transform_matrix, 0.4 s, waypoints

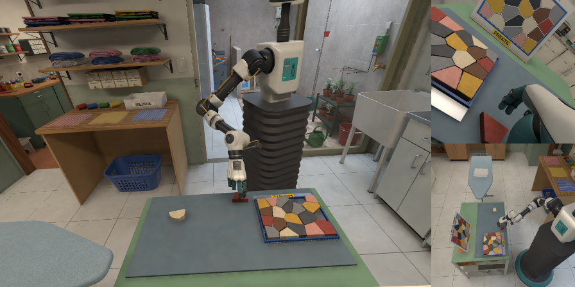R 347 -431 67, 1 1 -100, 93 -37 0, 55, tips 15 12 125, 24 82 125, 6 82 125, -10 41 66, -21 39 60. Base. Camera 923 -736 674, -82 29 -49, 36 93 -6
matrix: 0.368 0.930 0.007 0.347 0.930 -0.368 0.006 -0.431 0.008 0.005 -1.000 0.067; gripper: 0.055; thumb: 0.015 0.012 0.125; index: 0.024 0.082 0.125; middle: 0.006 0.082 0.125; ring: -0.010 0.041 0.066; little: -0.021 0.039 0.060
base: 0.000 0.000 0.000

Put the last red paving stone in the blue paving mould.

matrix: 0.375 0.927 0.003 0.343 0.927 -0.375 0.004 -0.437 0.004 0.001 -1.000 0.063; thumb: 0.015 0.011 0.125; index: 0.024 0.081 0.125; ring: -0.010 0.040 0.065; little: -0.021 0.039 0.059
base: 0.000 0.000 0.001
